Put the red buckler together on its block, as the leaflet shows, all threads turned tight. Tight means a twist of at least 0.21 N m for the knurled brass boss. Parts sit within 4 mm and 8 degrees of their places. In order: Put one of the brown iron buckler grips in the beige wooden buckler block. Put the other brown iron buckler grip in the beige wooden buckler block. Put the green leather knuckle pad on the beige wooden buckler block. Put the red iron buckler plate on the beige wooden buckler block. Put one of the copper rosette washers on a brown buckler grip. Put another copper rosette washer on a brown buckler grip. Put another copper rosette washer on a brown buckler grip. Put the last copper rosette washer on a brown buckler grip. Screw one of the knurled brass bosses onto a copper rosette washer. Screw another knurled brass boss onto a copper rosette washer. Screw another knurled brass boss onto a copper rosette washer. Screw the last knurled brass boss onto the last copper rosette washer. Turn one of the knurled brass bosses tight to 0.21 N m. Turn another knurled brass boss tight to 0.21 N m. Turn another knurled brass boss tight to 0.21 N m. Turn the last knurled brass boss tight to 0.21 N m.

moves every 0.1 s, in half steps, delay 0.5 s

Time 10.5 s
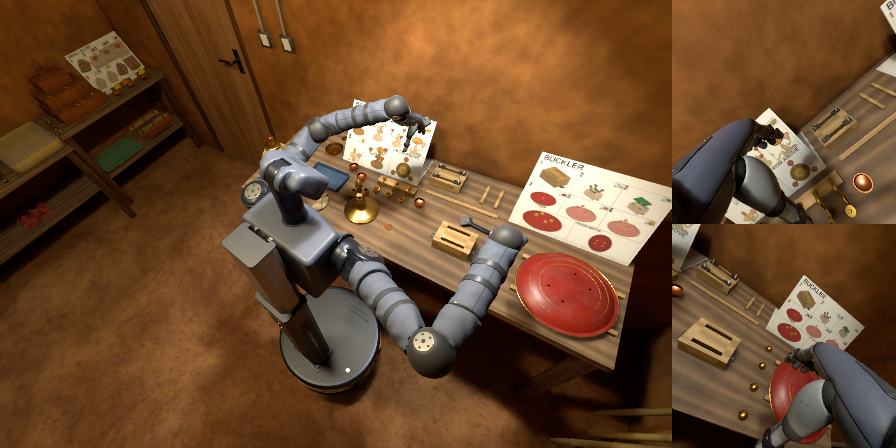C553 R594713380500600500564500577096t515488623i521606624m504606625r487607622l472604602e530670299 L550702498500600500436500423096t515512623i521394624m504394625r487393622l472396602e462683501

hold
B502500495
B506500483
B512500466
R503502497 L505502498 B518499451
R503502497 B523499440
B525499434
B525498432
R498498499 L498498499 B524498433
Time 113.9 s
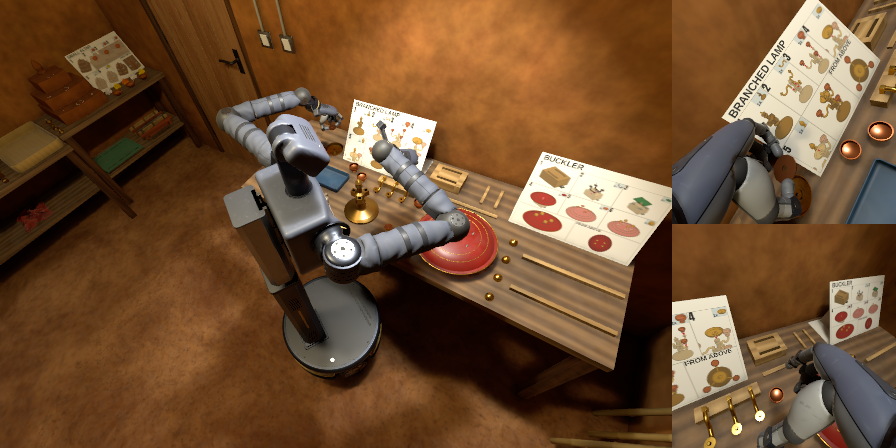C553 R538715480489589544598504517060t515495624i515598626m506544575r490540566l479539559e563694392 L468732564500600501411501455018t517477607i517431608m506456565r490458558l478459552e374677520

hold
hold
L500500500 B500500502
B500500507
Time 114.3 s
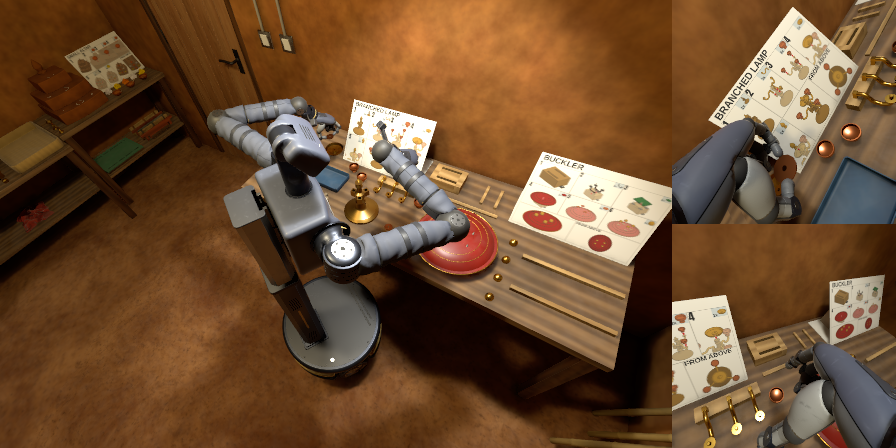C553 R538715480489589544598504517060t515495624i515598626m506544575r490540566l479539559e563694392 L465732550500600500410500455018t517477607i517431608m506456565r490458558l478459552e369674514

B500500515
B500500522
L497500501 B500500528
R497500501 B500500534
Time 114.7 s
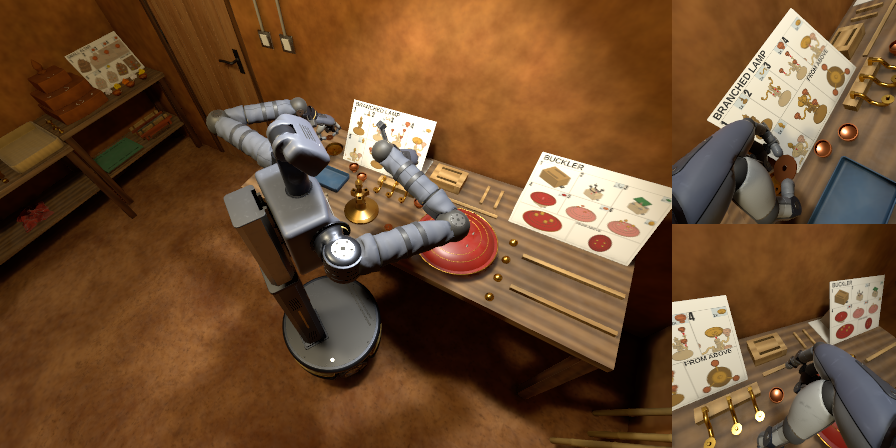C553 R538715481489589544598504517060t515495624i515598626m506544575r490540566l479539559e563694392 L465732549500600500410500456018t517477607i517431608m506456565r490458558l478459552e368674513

L498500499 B500500541
B500500547
B500500552
B500500557
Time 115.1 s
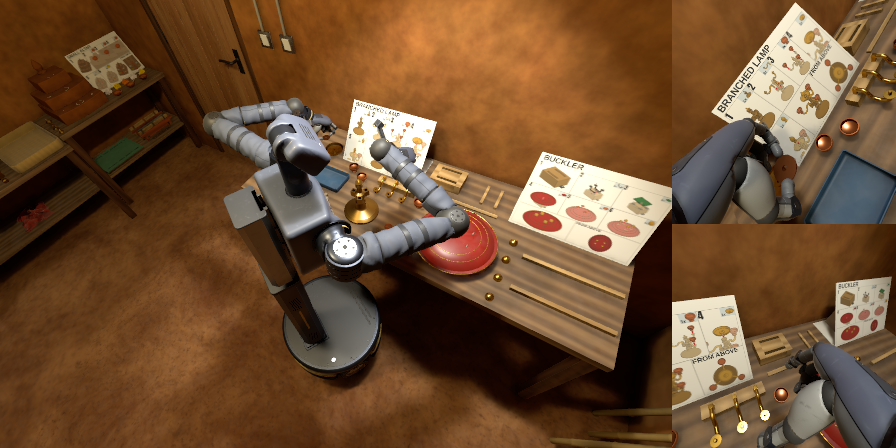C553 R535715484487589544598504521060t515495624i515598626m506544575r490540566l479539559e563694396 L460732550500600500412500452018t517477607i517431608m506456565r490458558l478459552e364674510

L498498499 B500500562
B500500567
L498500499 B500500571
R497500501 B500500574
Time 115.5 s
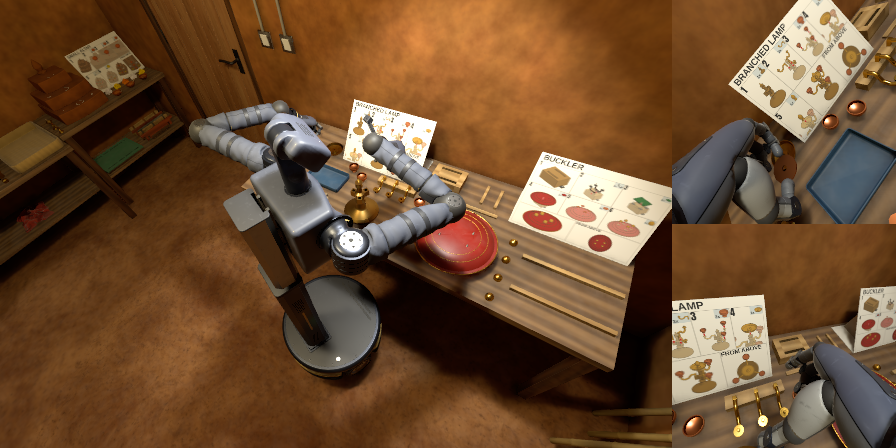C553 R525715494482589542595504532060t515495624i515598626m506544575r490540566l479539559e564694411 L443732551500600500418500442018t517477607i517431608m506456565r490458558l478459552e353674500

B500500577
B500500580
B500500583
B500500584
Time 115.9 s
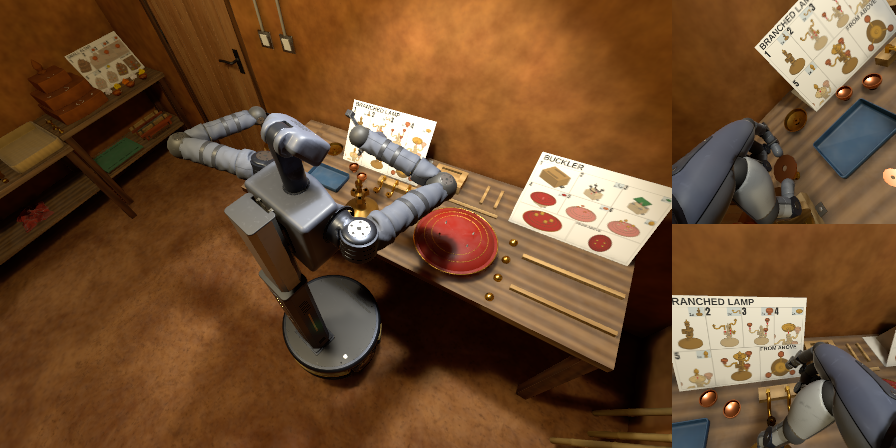C553 R508715508475589538587504549060t515495624i515598626m506544575r490540566l479539559e561694433 L416732548500600500430500428018t517477607i517431608m506456565r490458558l478459552e337674481

B500500585
B500500585
B500500586
B500500585
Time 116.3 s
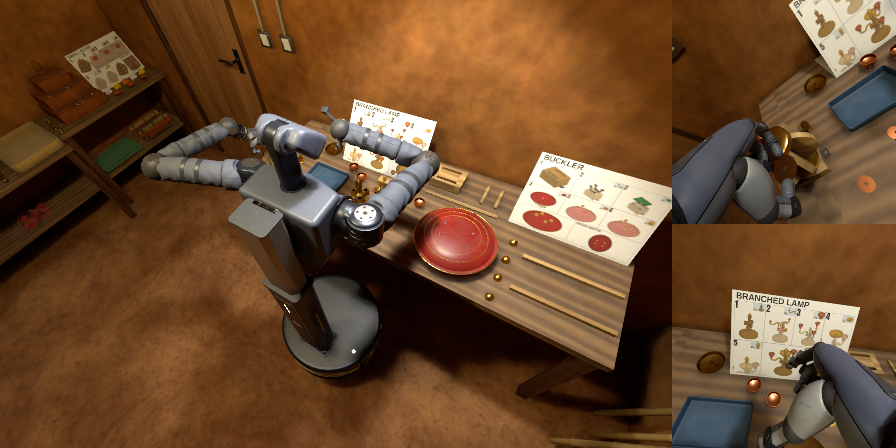C553 R483715520467589531573504568060t515495624i515598626m506544575r490540566l479539559e552694459 L384733538500600500449500414018t517477607i517431608m506456565r490458558l478459552e323674455

B500500584
B500500582
B500500580
B500500577
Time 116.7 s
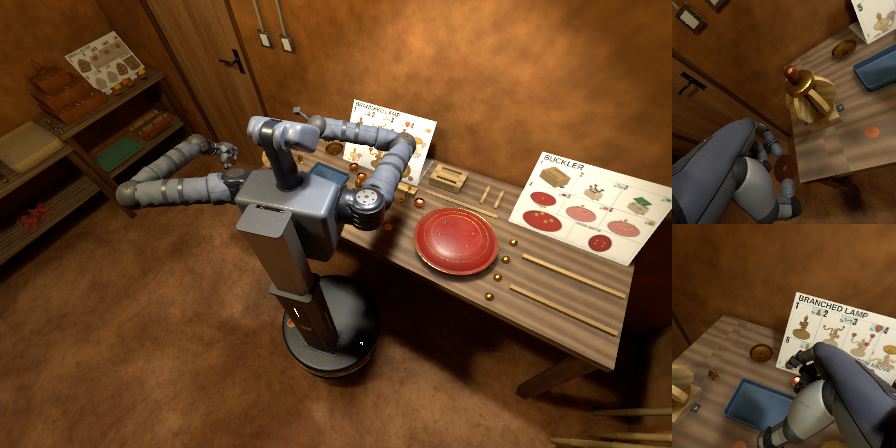C553 R453715526460589521554504584060t515495624i515598626m506544575r490540566l479539559e535694485 L353733519500600500472500404018t517477607i517431608m506456565r490458558l478459552e315674423

B500500573
B500500569
R502498501 B500500565
B500500561
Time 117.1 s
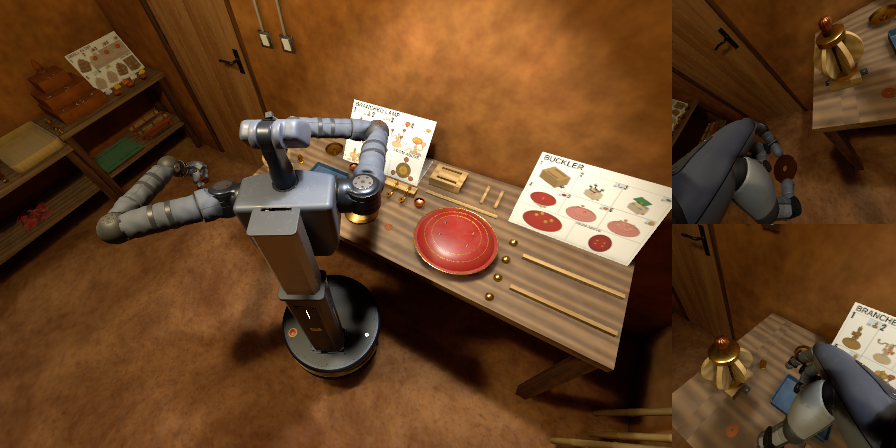C553 R423715525456589511531504595060t515495624i515598626m506544575r490540566l479539559e513694505 L328733493500600500497500400018t517477607i517431608m506456565r490458558l478459552e315674390

B500500556
B500500551
R502500501 B500500545
B500500538
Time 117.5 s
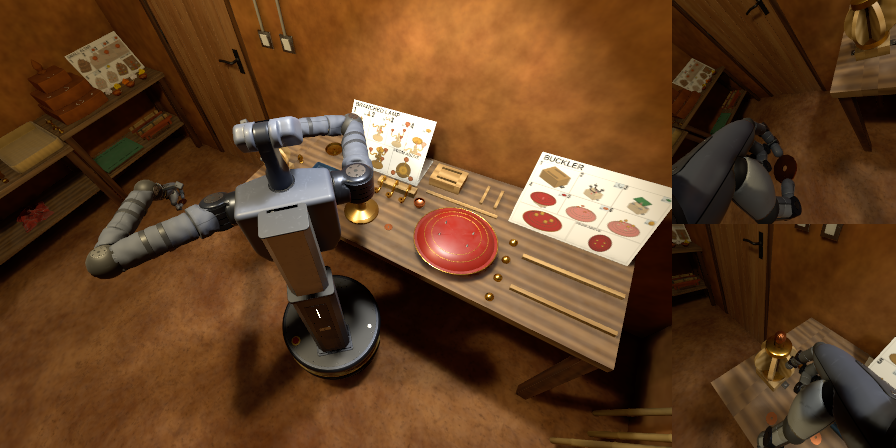C553 R398715517455589501509504599060t515495624i515598626m506544575r490540566l479539559e490694518 L312733465500600500519500402018t517477607i517431608m506456565r490458558l478459552e323674362

L501498503 B500500532
R502500501 B500500526
B500500519
R502500501 B500500512
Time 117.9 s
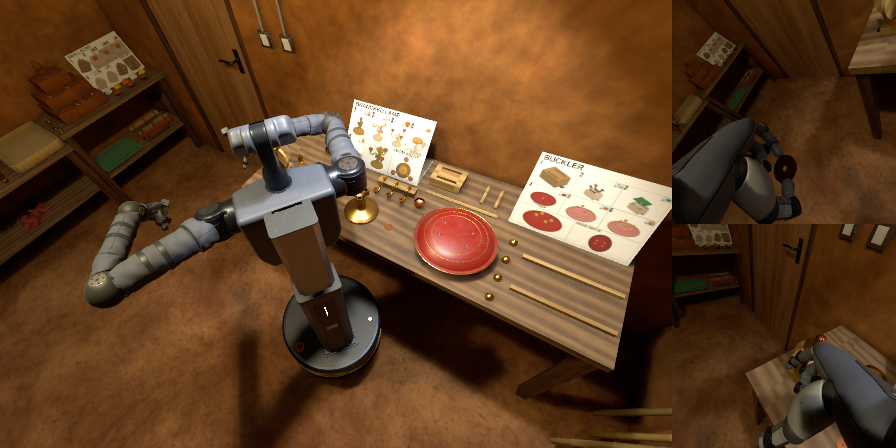C553 R380715508455589493492504600060t515495624i515598626m506544575r490540566l479539559e470694524 L305733441500600500536500407018t517477607i517431608m506456565r490458558l478459552e332674342

R504500502 L501500503
B495500501
B486500500
B474500500
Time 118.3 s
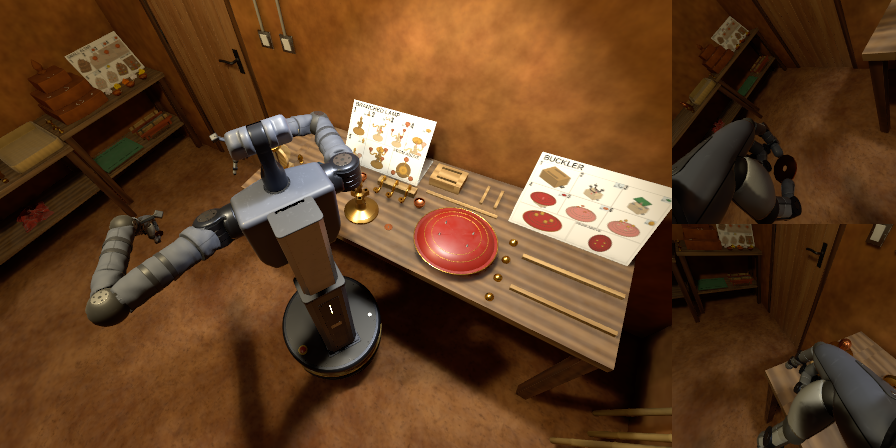C553 R370715501456589489482504598060t515495624i515598626m506544575r490540566l479539559e458694526 L302732427500600500545500411018t517477607i517431608m506456565r490458558l478459552e339674331

B463500500
B453500500
B445500500
B440500500
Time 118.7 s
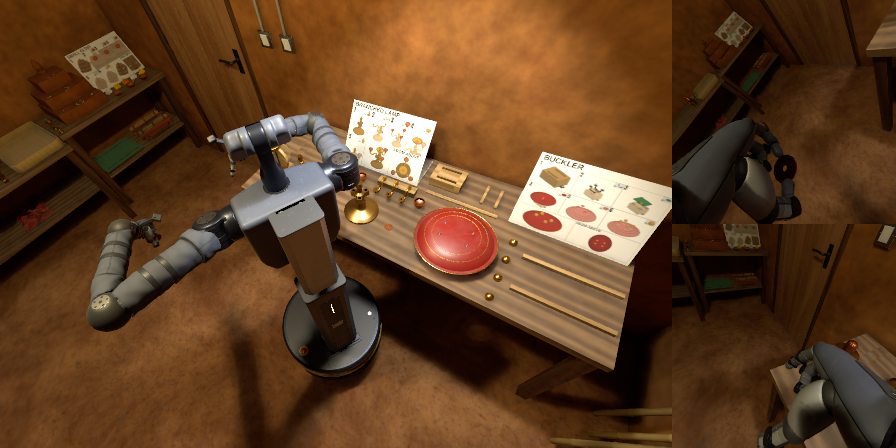C553 R368715499457589487480504598060t515495624i515598626m506544575r490540566l479539559e456694526 L302733424500600500547500412018t517477607i517431608m506456565r490458558l478459552e341674328

B436500500
B434500500
B434500500
B437500500
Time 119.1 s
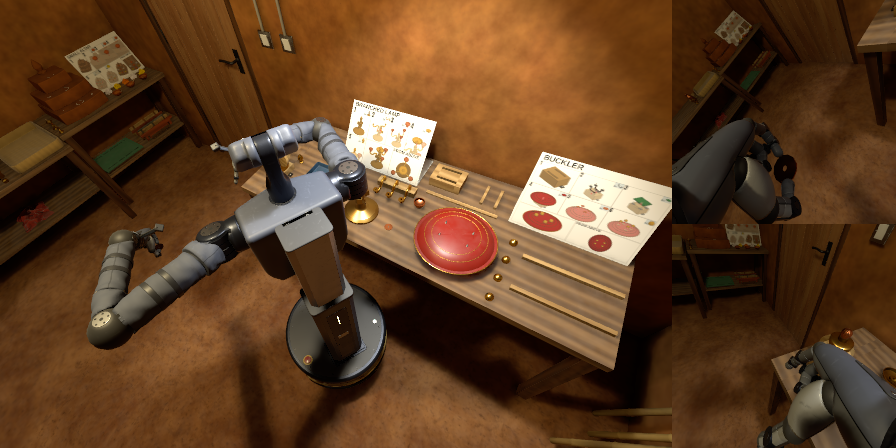C553 R375715486457589487480504598060t515495624i515598626m506544575r490540566l479539559e464694513 L309733411500600500547500412018t517477607i517431608m506456565r490458558l478459552e348674315

B442500500
B450500500
B459500500
B469500500
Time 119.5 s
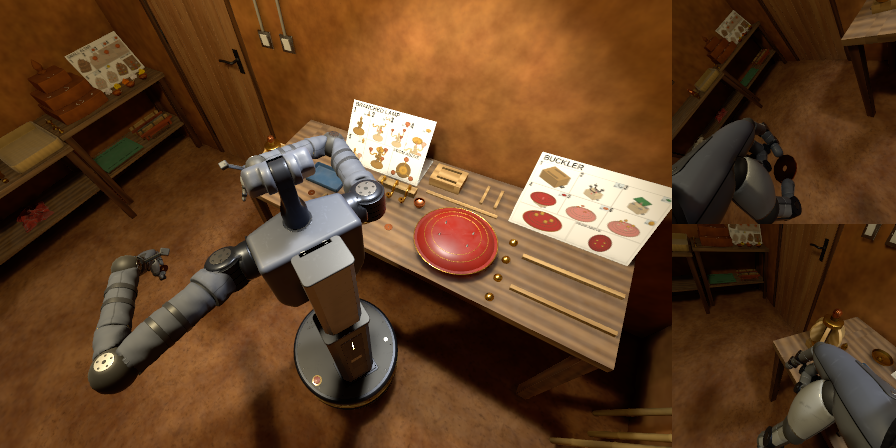C553 R388715462456589487480504598060t515495624i515598626m506544575r490540566l479539559e476694489 L322732387500600500547500412018t517477607i517431608m506456565r490458558l478459552e361674291

B480500500
hold
B499500496
B501500488
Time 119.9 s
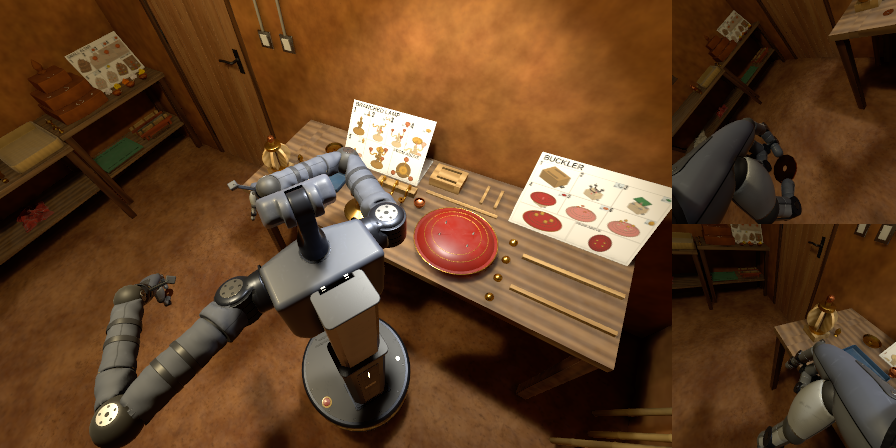C553 R401715439456589488480504598060t515495624i515598626m506544575r490540566l479539559e488694467 L334732364500600500547500412018t517477607i517431608m506456565r490458558l478459552e373674269

B500500478
B500500469
L504498500 B500500461
B500500453
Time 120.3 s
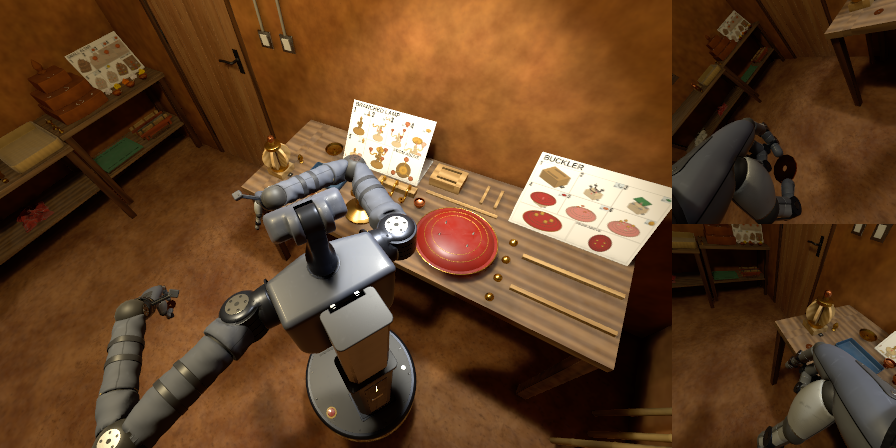C553 R405714430456589488480503598060t515495624i515598626m506544575r490540566l479539559e493694459 L339732356500600501547501412018t517477607i517431608m506456565r490458558l478459552e378674261

R500502504 B500500446
L501500503 B500500440
B500500434
R503498499 L502498501 B500500429
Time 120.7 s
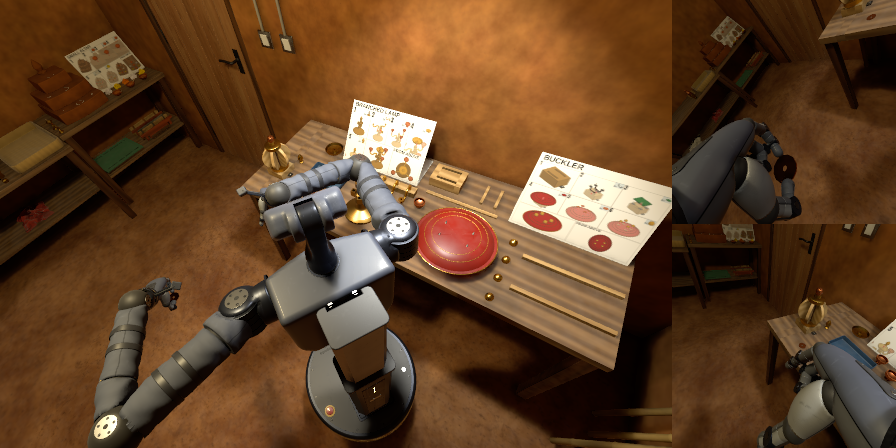C553 R410715435456589490485504599060t515495624i515598626m506544575r490540566l479539559e500694458 L339732365500600500542500409018t517477607i517431608m506456565r490458558l478459552e373674267

B500500425
R502500501 B500500421
B500500419
R503500499 B500500418
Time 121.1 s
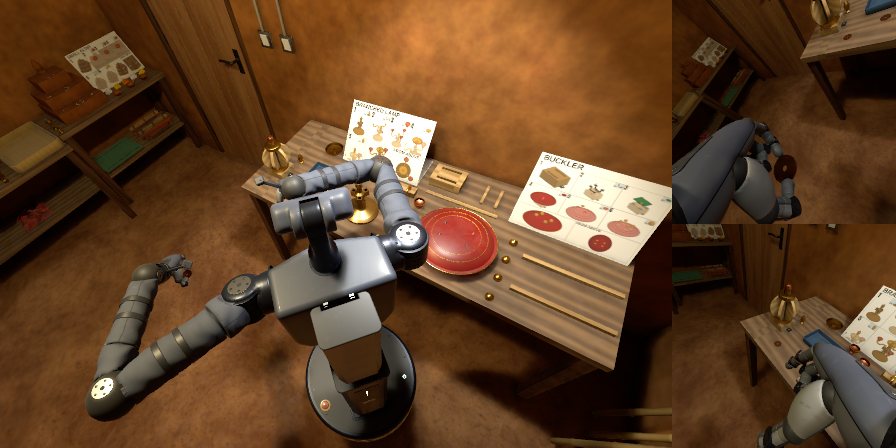C553 R426715446455589497501504600060t515495624i515598626m506544575r490540566l479539559e518694454 L345733387500600500527500404018t517477607i517431608m506456565r490458558l478459552e363674285

B500500417
B500500417
B500500419
B500500422
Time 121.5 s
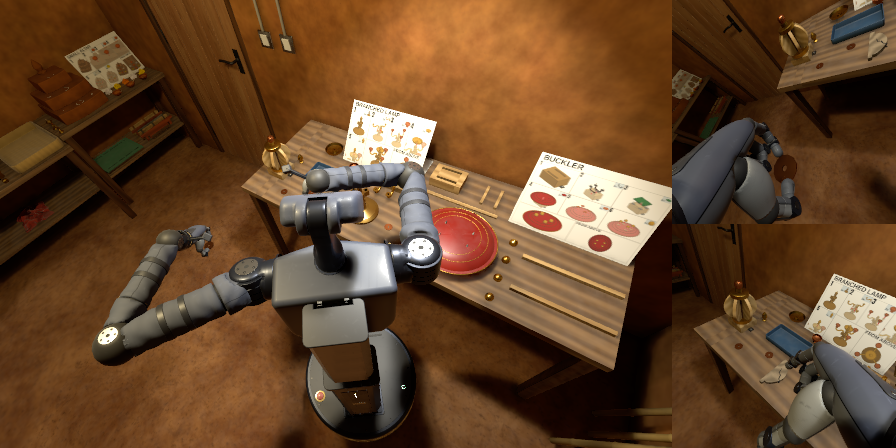C553 R451715455455589507523504597060t515495624i515598626m506544575r490540566l479539559e543694442 L359732416500600500505500400018t517477607i517431608m506456565r490458558l478459552e353674313

B500500426
B500500430
B500500436
B500500442
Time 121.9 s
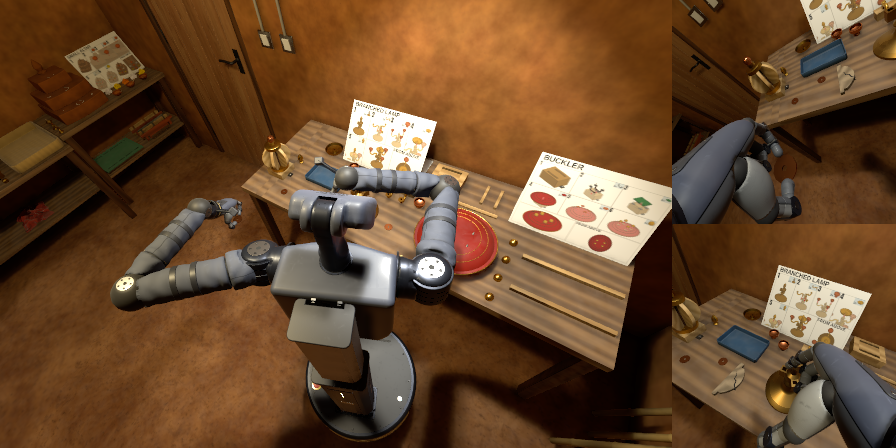C553 R481715459458589518547504588060t515495624i515598626m506544575r490540566l479539559e566695424 L382732444500600500480500402018t517477607i517431608m506456565r490458558l478459552e351674345

R498500499 B500500449
L498500499 B500500456
B500500464
B500500472
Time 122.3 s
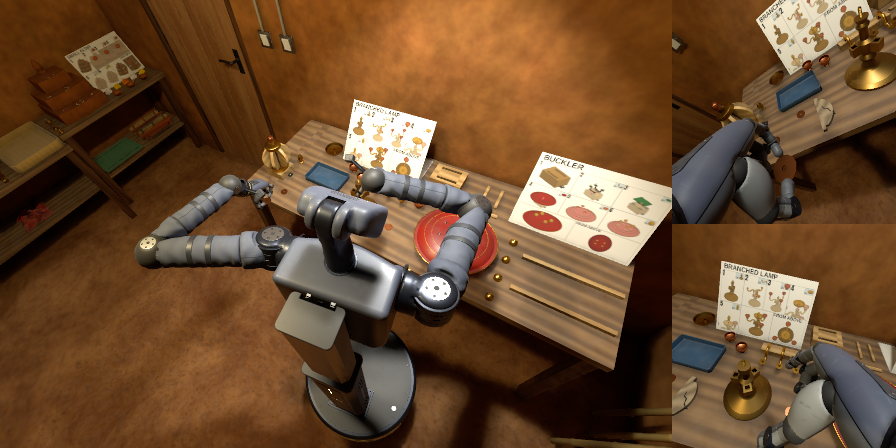C553 R507715455463589527565504576060t515495624i515598626m506544575r490540566l479539559e583695402 L408732463500600500459500409018t517477607i517431608m506456565r490458558l478459552e355674374

R497498501 L498500499 B500500481
B500500490
L496500498
hold
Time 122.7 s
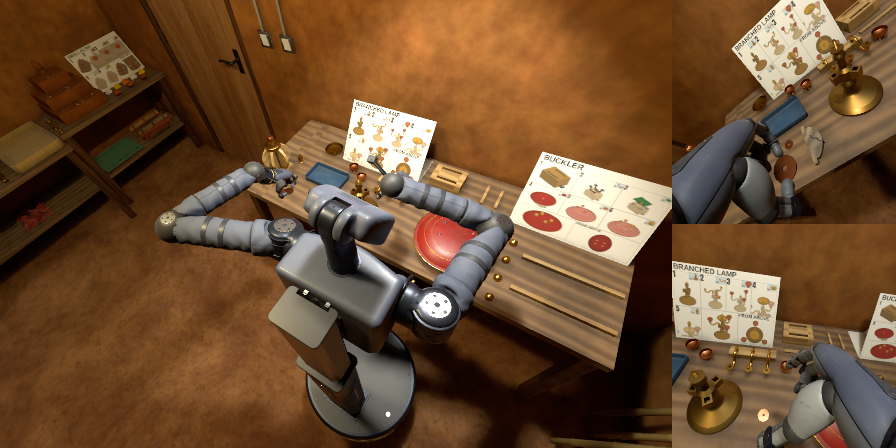C553 R525715450468589532576504564060t515495624i515598626m506544575r490540566l479539559e592695386 L428732473500600500445500416018t517477607i517431608m506456565r490458558l478459552e362674393

hold
R500500500
hold
hold
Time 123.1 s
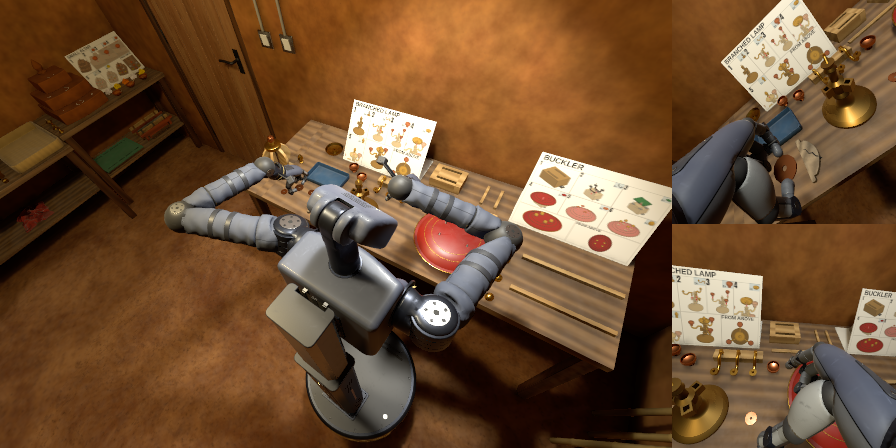C553 R532715447470589534580504560060t515495624i515598626m506544575r490540566l479539559e594694379 L436732476500600500440500420018t517477607i517431608m506456565r490458558l478459552e366674400

R517498486497498497500 L523500493500502500500
R538498471496496494500 L548500487500506500500
R558498461493494492500 L572498482500510500500
R570498453491492491500 L587498478500510500500
R575496447490490489500e551488431 L597500476500510500500
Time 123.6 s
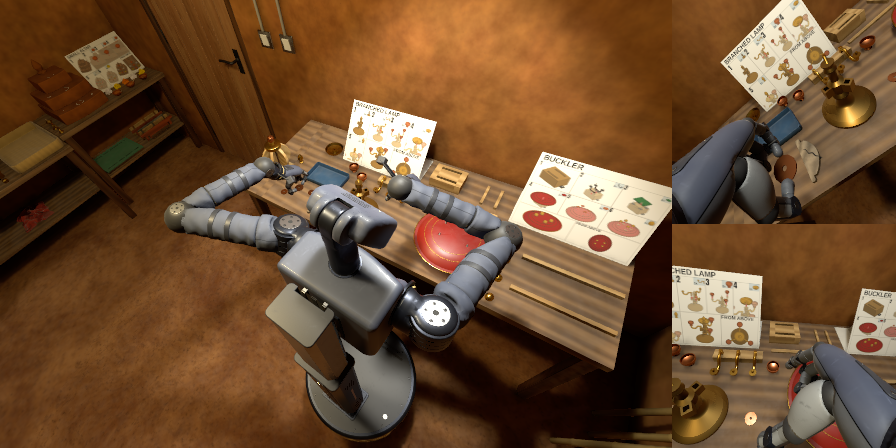C553 R532715447470589534580504559060t515495624i515598626m506544575r490540566l479539559e594694379 L436733476500600500440500420018t517477607i517431608m506456565r490458558l478459552e366674400

R580496442488488488500e552484420 L600500473500512500500
R582496441488488488500 L602500474500514500500
R582496441488490488500 L604500475500512500500
R582496441489490486500 L605500473500512500500
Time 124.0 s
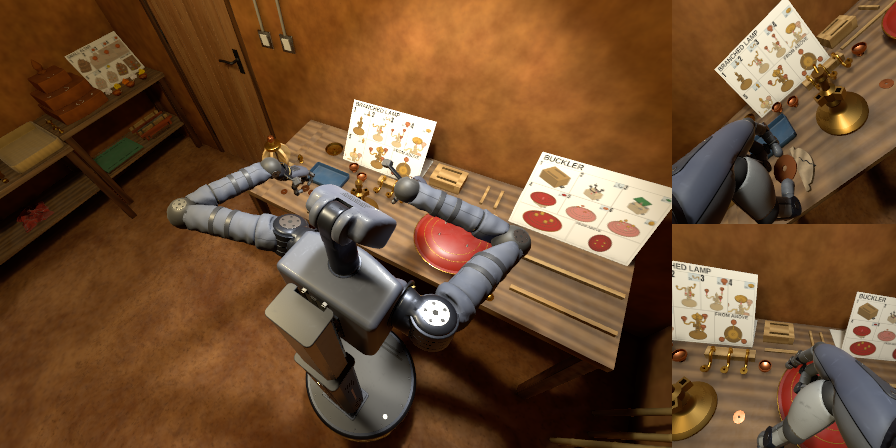C553 R539715442473591531579503562060t515495624i515598626m506544575r490540566l479539559e599694373 L445733474500600500437500422018t517477607i517431608m506456565r490458558l478459552e367674406

R581496443489490486500 L605498473501512498500
R581496443488490488500 L605500473501512498500
R580498440488490488500 L604500475500512500500
R580498440490490489500e512488402 L604500475500514500500e613538580
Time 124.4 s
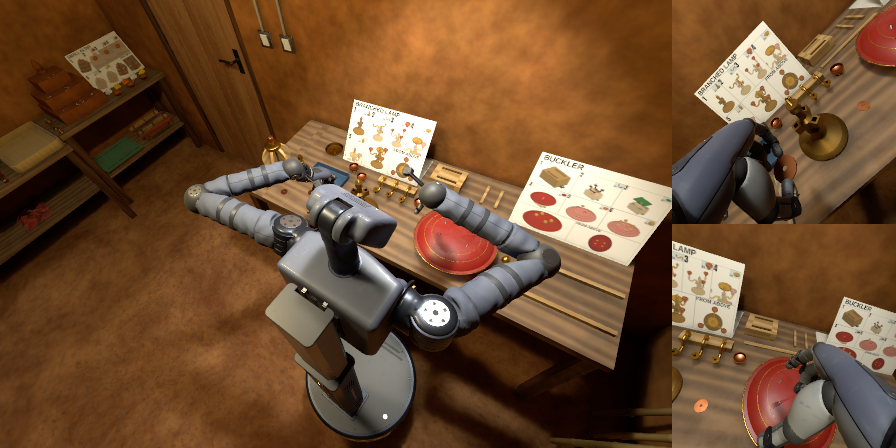C553 R556714429479595521574501568060t515495624i515598626m506544575r490540566l479539559e610692356 L466733468500600500430500428018t517477607i517431608m506456565r490458558l478459552e373680425

R579498444490490489500 L605498473502514501500e615526571
R570496449490490489500 L603498472502512501500
R560496455492492490500 L602500474500512500500
R547498464493494492500 L602500474501512498500
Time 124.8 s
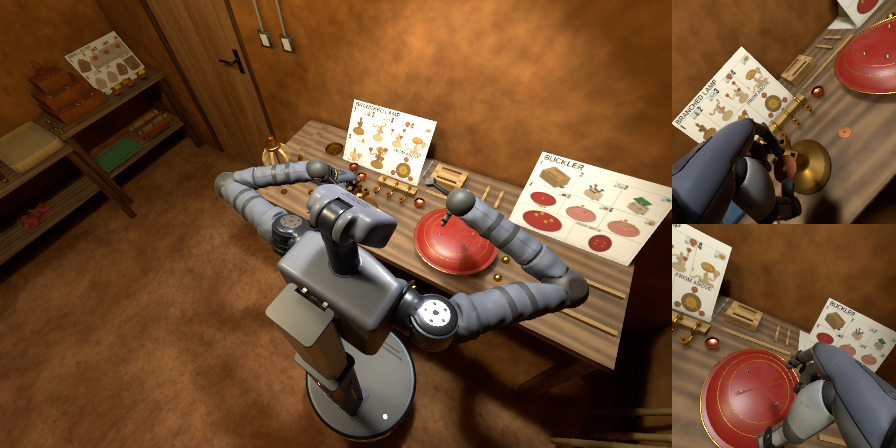C553 R574713416487598512568500573060t515495624i515598626m506544575r490540566l479539559e617691337 L489733463501600500424500435018t517477607i517431608m506456565r490458558l478459552e389691447

R536498475496496494500 L602500474501512498500
R519498487497498497500 L602500474500512500500
L603500472500512500500
R500500500 L604500475501512498500
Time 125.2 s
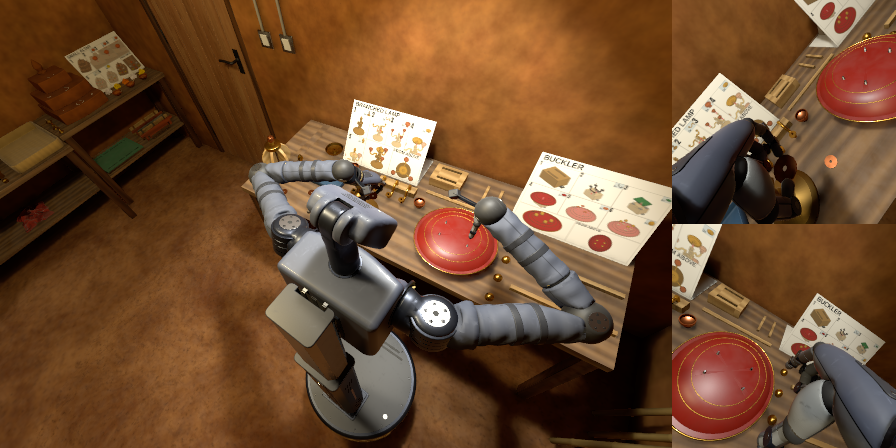C553 R591713404495600504563500578060t515495624i515598626m506544575r490540566l479539559e619689317 L511732457499600500418500443018t517477607i517431608m506456565r490458558l478459552e414698463

L601502476501514498500e600498493
L600506473501514498500e594496488
L600514473501512498500e590502482
L597532476499512497500
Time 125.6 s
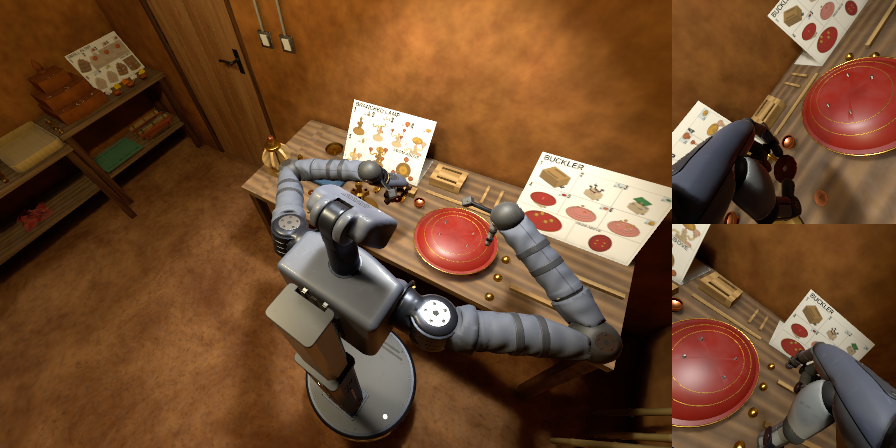C553 R599712398500600500560500580060t515495624i515598626m506544575r490540566l479539559e618689308 L534733452499600500413499450018t517477607i517431608m506456565r490458558l478459552e439702468

L591546478499512497500
L589554479501512498500
L586554480501512498500
L586556480501512498500
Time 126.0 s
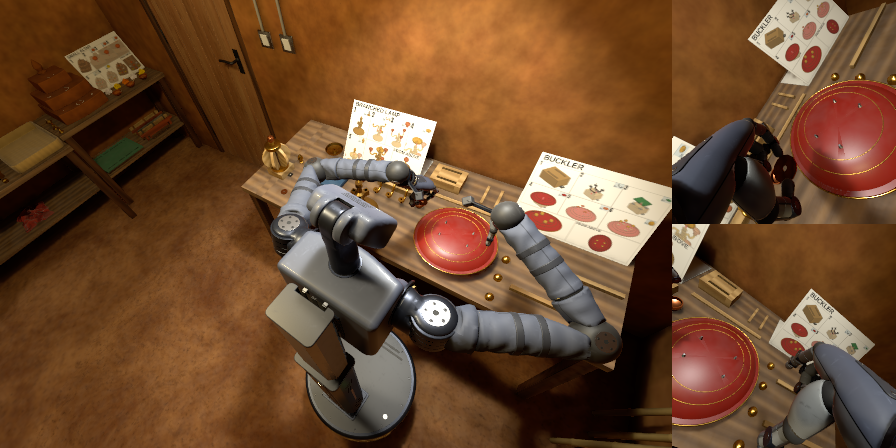C553 R599712398500600500560500580060t515495624i515598626m506544575r490540566l479539559e618689308 L556733446499600500409500459018t517477607i517431608m506456565r490458558l478459552e461702467

R500500500 L584556479501512498500
L576550482501512498500
L566544486499510497500e551508460
L552534488499506497500e542502466
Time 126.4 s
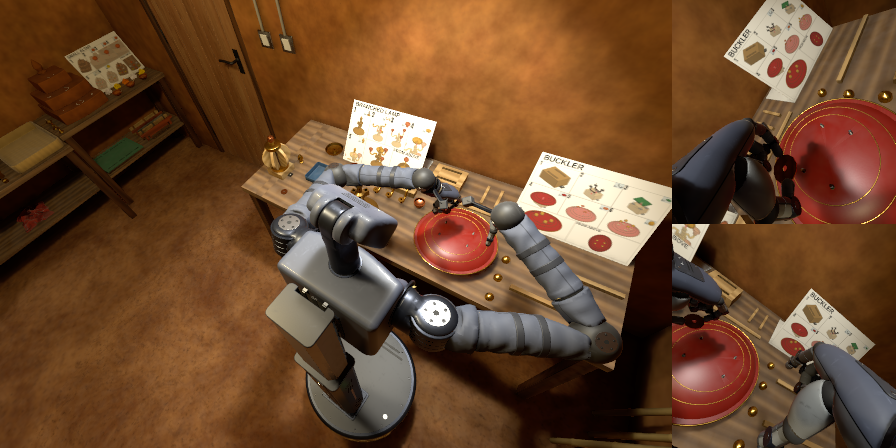C553 R599713398500600500560500580060t515495624i515598626m506544575r490540566l479539559e618689308 L577742441499600500405499467018t517477607i517431608m506456565r490458558l478459552e479706461

L536524493501504498500e531498475
L519514498e517496488
L506504501
hold
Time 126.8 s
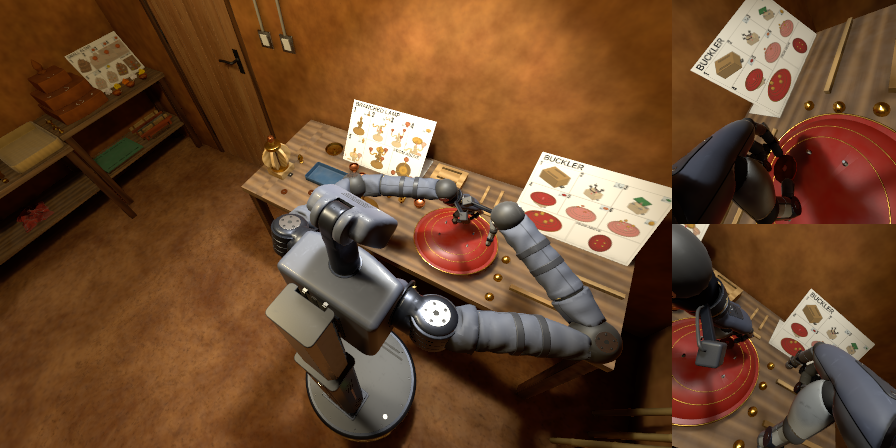C553 R599713398500600500560500580060t515495624i515598626m506544575r490540566l479539559e618689309 L595753436499600500403499476018t517477607i517431608m506456565r490458558l478459552e493710451

hold
L500512500e499496502
L502524501e502492501
L502532501e501500498
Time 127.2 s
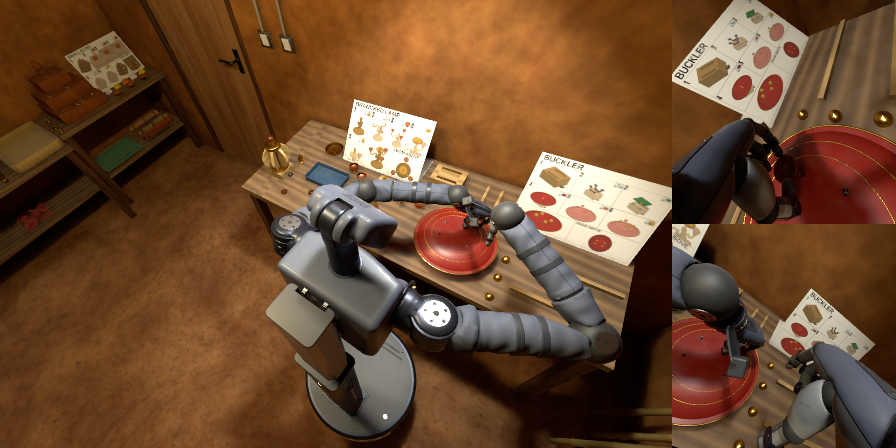C553 R599713398500600500560500580060t515495624i515598626m506544575r490540566l479539559e618689309 L603759434499600500402499480018t517477607i517431608m506456565r490458558l478459552e501710445

L500532500
L500530500
L500524500
L500518500
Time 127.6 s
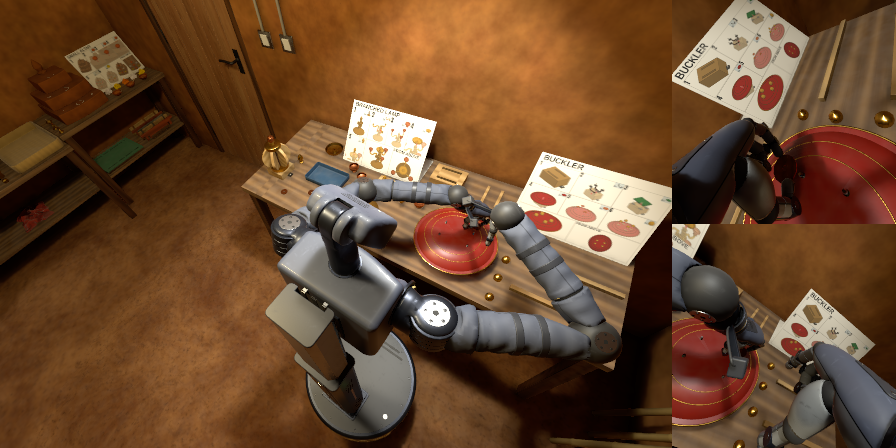C553 R599713398500600500560500580060t515495624i515598626m506544575r490540566l479539559e618689309 L604760434500600500402500480018t517477607i517431608m506456565r490458558l478459552e501709446

L500510500
L500508500
L498508499
L498510499
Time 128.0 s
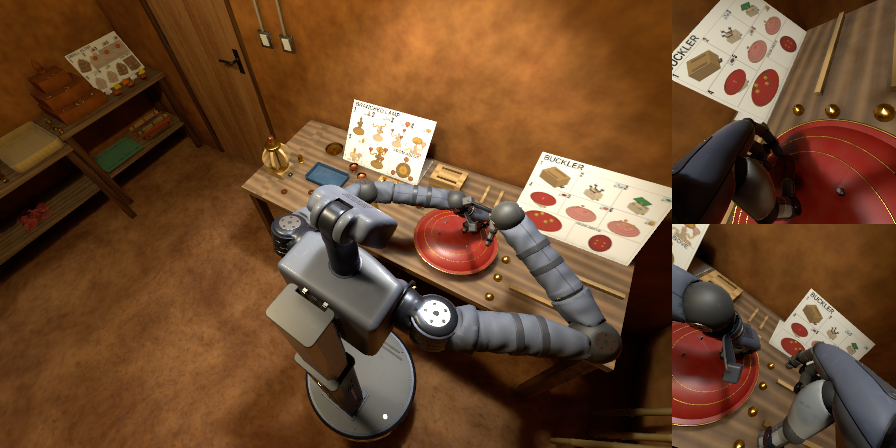C553 R599713398500600500560500580060t515495624i515598626m506544575r490540566l479539559e618689309 L604767434500600500402500480018t517477607i517431608m506456565r490458558l478459552e501711445

L500512500
hold
L500502500
hold
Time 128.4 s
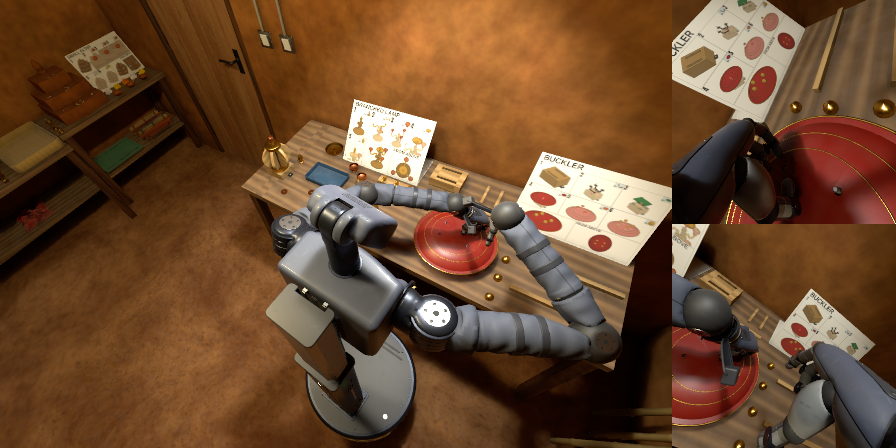C553 R599713398500600500560500580060t515495624i515598626m506544575r490540566l479539559e618689309 L604769434500600500402500480018t517477607i517431608m506456565r490458558l478459552e501712444

hold
Lt501498499i500504498
Lt500499500i500501500
Lt500501500i500499500
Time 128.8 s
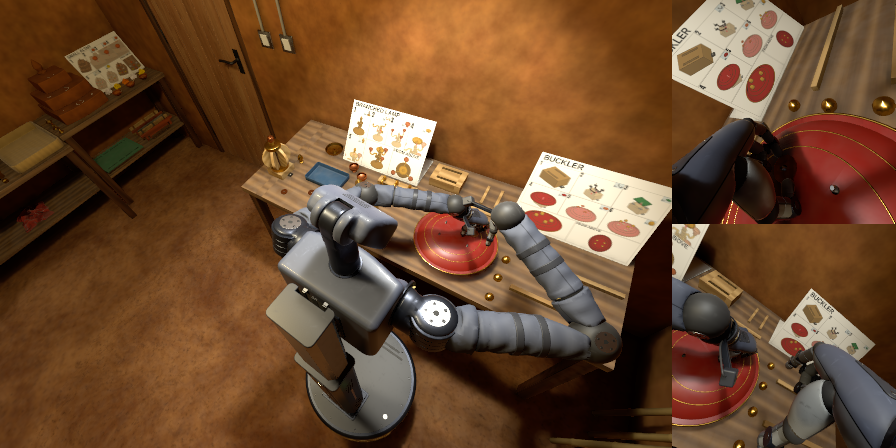C553 R599713398500600500560500580060t515495624i515598626m506544575r490540566l479539559e618689309 L604771434500600500402500480018t517477607i517431608m506456565r490458558l478459552e501713444

Lt499502500i500498500
Lt499504500i500496500
Lt499506500i499492500m500501504r500500502l500501502
Lt499505500m500500506l501503503
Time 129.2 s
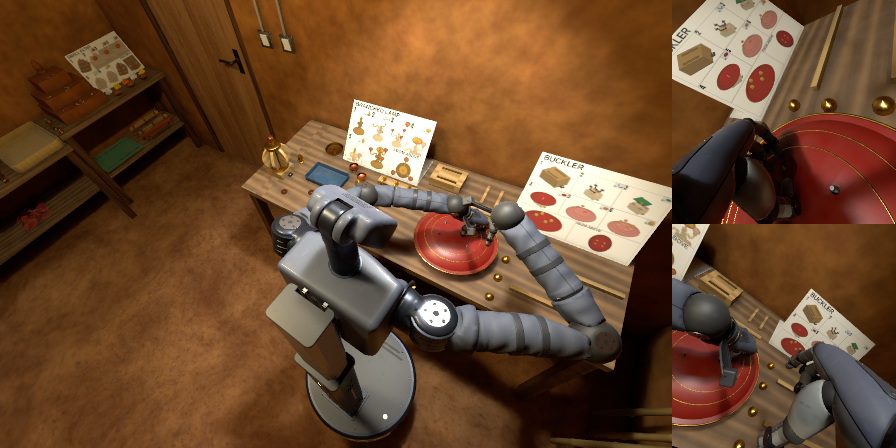C553 R599713398500600500560500580060t515495624i515598626m506544575r490540566l479539559e618689309 L604772434500600500402500480018t517477607i517431608m506456565r490458558l478459552e501714444

Lt500503500m500500506r500501506l501502504
Lm500500505l500500502
Lr500501505l500500502
L500496500m500500502r500500502l500500502
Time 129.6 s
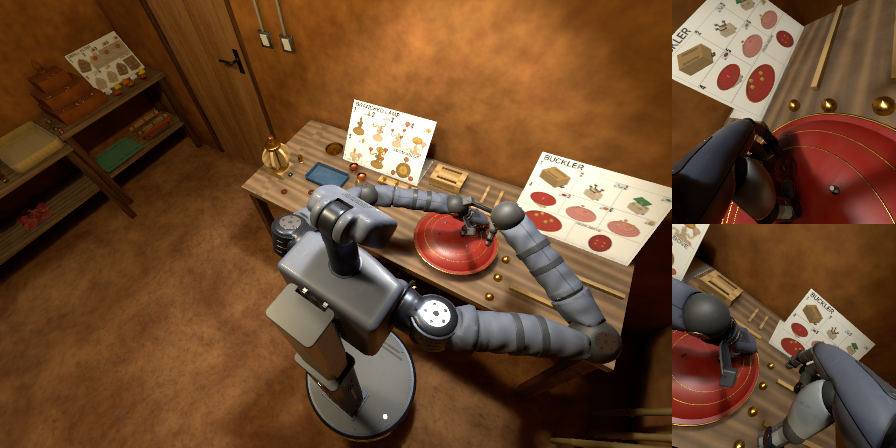C553 R599713398500600500560500580060t515495624i515598626m506544575r490540566l479539559e618689309 L604772434500600500402500480021t516479607i517429608m506456565r490458558l478459552e501713444

L497474501m500500501r500500502l501501503
L492450503m500500501l500500502
L477432511498494499500l500500502
L462424520500488500500e466460541
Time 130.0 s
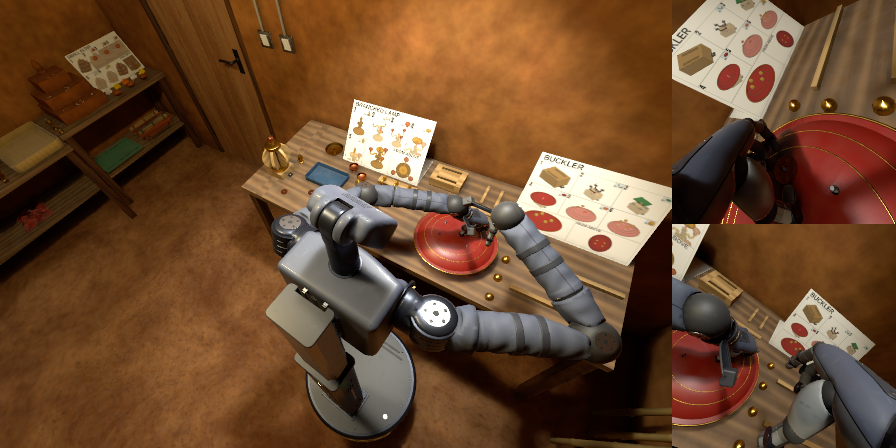C553 R599713398500600500560500580060t515495624i515598626m506544575r490540566l479539559e618689309 L604772434500600500402500480029t516484607i516423608m506456572r490459563l479461556e501713444

L445422530500484500500e456458548
L433424535500482500500e444464549
L428426537499480502500e442464546
L426426536499478502500e441460541
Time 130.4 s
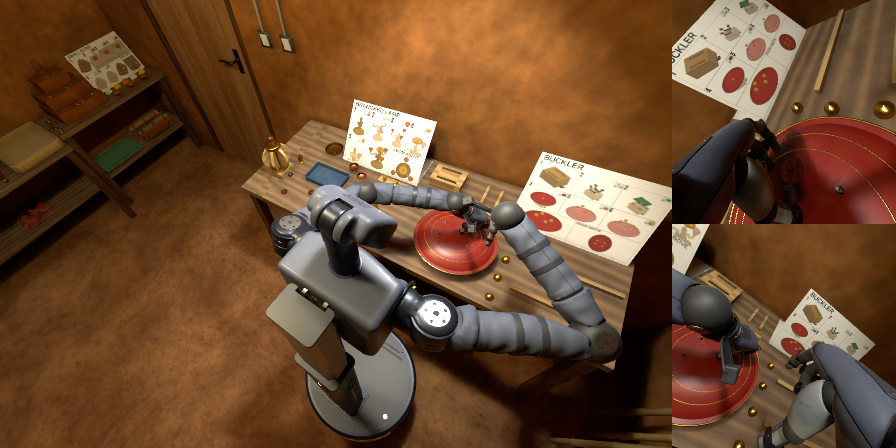C553 R599713398500600500560500580060t515495624i515598626m506544575r490540566l479539559e618689309 L603766435500600500402500480029t516484607i516423608m506457574r490460566l479461559e500711445

L426428536499478502500
L425428538499480502500
L427426539499480502500
L425428538499480502500
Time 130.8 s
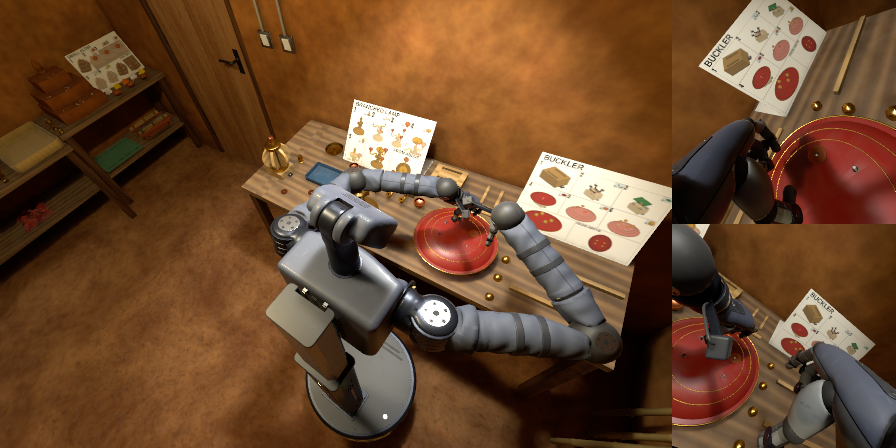C553 R599713398500600500560500580060t515495624i515598626m506544575r490540566l479539559e618689309 L592750440501600500405501469029t516484607i516423608m506457574r490460566l478461560e491703455

L422436541499478502500
L416450545499478502500e429470520
L408470548499478502500e419480518
L402486550499478502500e412492514
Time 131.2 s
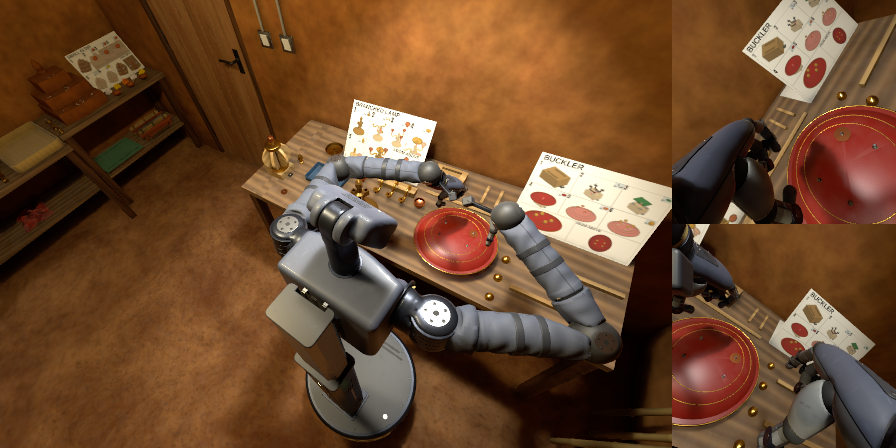C553 R599713398500600500560500580060t515495624i515598626m506544575r490540566l479539559e618689308 L577734448501600500411501455029t516484607i516423608m506457574r490460566l478461560e478696463

L402498550499480502500e408500508
L402502550499480502500e408500504
L402502550499478502500
L404500551500478500500
